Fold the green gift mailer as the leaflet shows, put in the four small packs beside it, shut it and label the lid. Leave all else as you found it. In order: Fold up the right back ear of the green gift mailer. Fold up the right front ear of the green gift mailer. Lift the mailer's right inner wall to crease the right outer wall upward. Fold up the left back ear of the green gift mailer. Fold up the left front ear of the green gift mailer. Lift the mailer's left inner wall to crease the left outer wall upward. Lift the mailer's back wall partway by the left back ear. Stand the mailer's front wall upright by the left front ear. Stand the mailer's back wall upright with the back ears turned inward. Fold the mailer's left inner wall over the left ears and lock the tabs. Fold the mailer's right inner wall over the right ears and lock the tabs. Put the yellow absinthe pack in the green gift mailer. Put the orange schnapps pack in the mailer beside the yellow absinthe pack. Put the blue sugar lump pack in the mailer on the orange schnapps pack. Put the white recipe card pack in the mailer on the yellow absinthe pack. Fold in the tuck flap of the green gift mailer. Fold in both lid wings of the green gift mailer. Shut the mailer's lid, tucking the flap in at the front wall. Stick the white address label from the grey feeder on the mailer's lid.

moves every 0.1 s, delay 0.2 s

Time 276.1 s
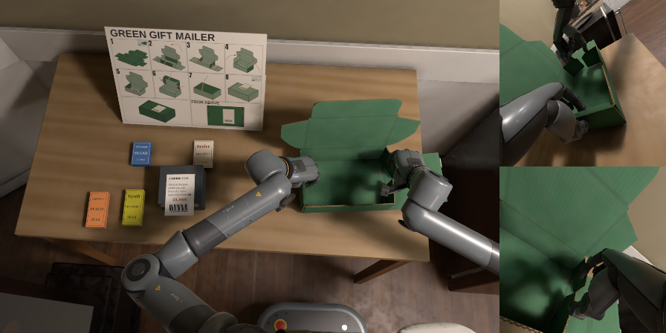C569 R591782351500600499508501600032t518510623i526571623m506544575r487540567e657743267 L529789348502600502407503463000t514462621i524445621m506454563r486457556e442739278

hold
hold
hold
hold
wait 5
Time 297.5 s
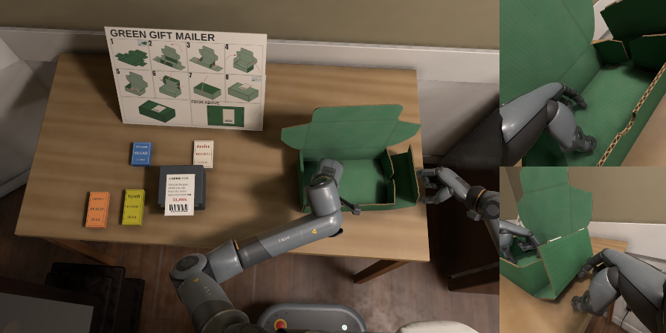C569 R611798346434575498476482595022t516520623i526572625m506544575r487540566e654756236 L549799351501600501468501405037t515491623i527419624m506456573r487460565e463756281

R499498503506493500500
hold
hold
hold
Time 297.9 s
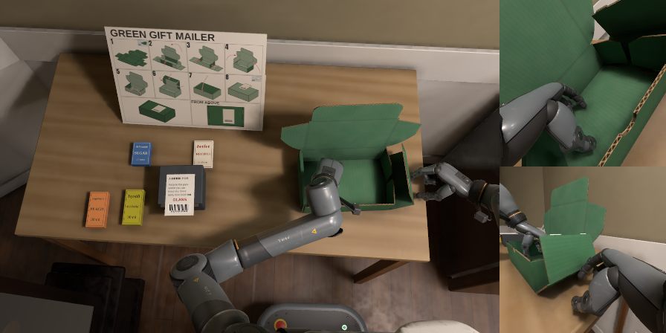C569 R610796347433574498460467585022t516520623i526572625m506544575r487540566e652758241 L549799351501600501468501405037t515491623i527419624m506456573r487460565e463756280

R498500503505495501500
R497498504510489501500
R496496505512486501500
R496496504512486502500
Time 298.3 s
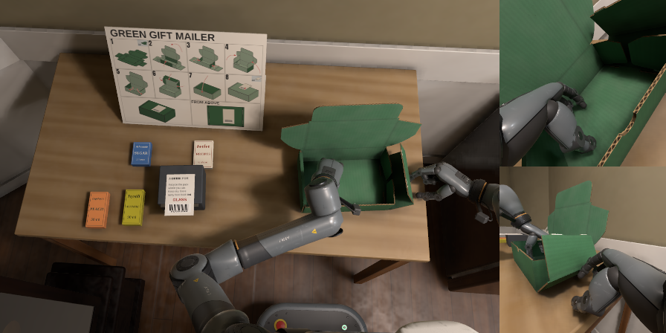C569 R609796347433574498456462581021t516520623i526572625m506544575r487540566e651758242 L549799351501600501468501405037t515491623i527419624m506456573r487460565e463756281

R495497504512486502500
R495496505512486502500i500501501
R494496506513487503500
R493496506513487503500
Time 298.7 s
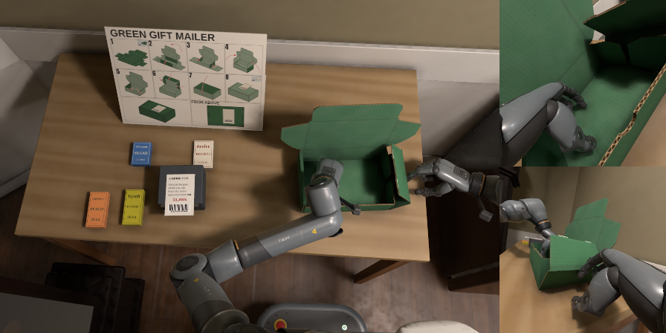C569 R607794348431573497442447562021t516520623i526572625m506544575r487540566e648759249 L549799351501600501468501405037t515491623i527419624m506456573r487460565e463756280

R491495506512487504500i500501500
R490494506512487504500
R488491505510490503500
R485487505507493502500
